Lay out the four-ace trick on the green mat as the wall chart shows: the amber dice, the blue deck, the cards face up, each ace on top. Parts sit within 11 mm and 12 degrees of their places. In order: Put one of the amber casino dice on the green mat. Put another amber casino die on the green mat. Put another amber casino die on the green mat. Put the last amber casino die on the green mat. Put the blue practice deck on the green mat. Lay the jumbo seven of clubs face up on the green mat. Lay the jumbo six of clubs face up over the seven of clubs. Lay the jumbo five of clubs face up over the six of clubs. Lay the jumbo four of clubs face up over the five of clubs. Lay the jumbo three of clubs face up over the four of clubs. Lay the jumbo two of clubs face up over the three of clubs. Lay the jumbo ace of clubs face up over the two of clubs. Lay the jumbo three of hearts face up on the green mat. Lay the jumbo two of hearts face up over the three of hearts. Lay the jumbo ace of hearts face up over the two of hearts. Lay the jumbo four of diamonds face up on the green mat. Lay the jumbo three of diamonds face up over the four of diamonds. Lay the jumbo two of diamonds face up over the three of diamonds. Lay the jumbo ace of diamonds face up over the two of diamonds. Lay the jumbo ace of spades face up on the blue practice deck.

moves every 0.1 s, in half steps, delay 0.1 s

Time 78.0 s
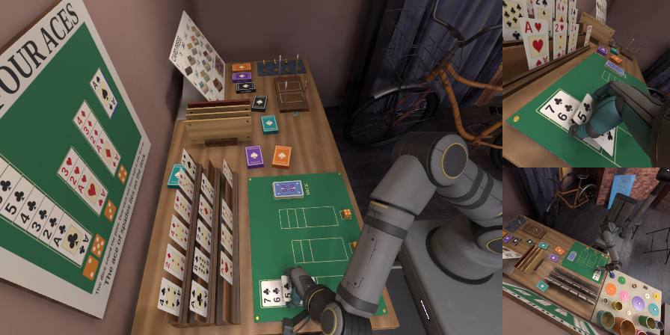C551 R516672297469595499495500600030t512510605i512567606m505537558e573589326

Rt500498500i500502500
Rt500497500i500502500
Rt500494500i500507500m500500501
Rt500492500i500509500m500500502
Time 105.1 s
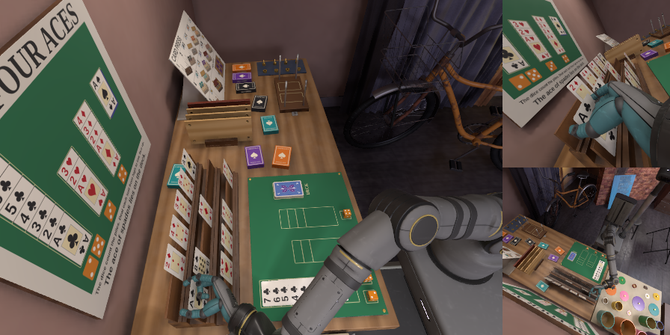C551 R461647288402521496496500600028t513511605i512566605m505537558e563605308

R496382502501500484500
R510378505502500476500
R540406507500500468500
R574446509501500464500
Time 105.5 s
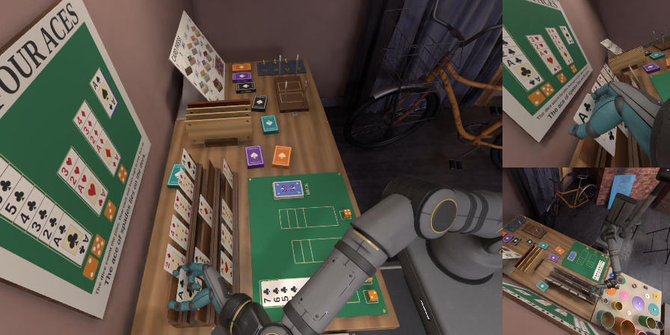C551 R461627289405532497496500600028t513511605i512566605m505537557e568593311

R603496513501500462500e551430544
R621532517503500460500e553438544
R625560517503500456500
R625574517503500456500
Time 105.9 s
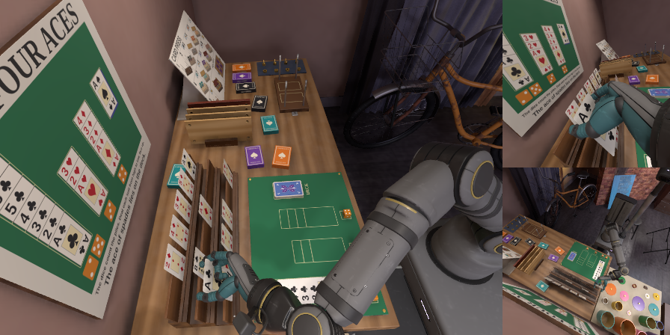C551 R480627291416553496496500600028t513511605i512566605m505537557e578581318

R623582517501502456500
R623584517501502456500
R621584517501502456500
R621582517501502454500e525484516
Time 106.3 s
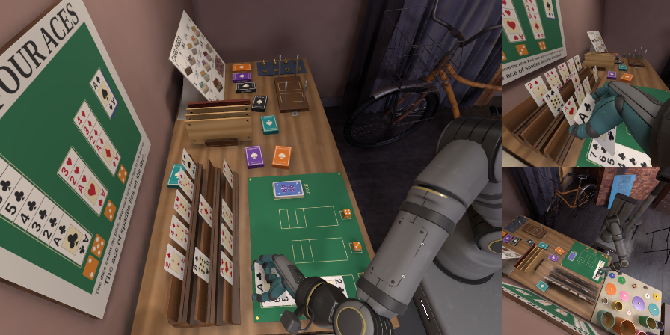C551 R503642293433574497495500600028t513511605i512566605m505537557e586575321

R621584519501502454500e517490515
R619582519501502456500e511494515
R611580516503500460500
R597576513503500464500
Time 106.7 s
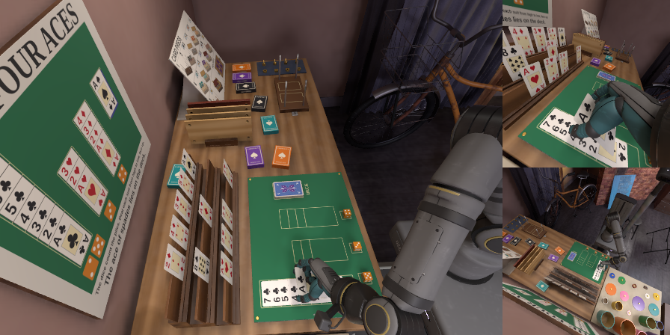C551 R526658296455589498496500600028t513511605i512566605m505537557e589573324

R572566509502500474500
R544554507499502484500
R522538504
R508524503t500503500
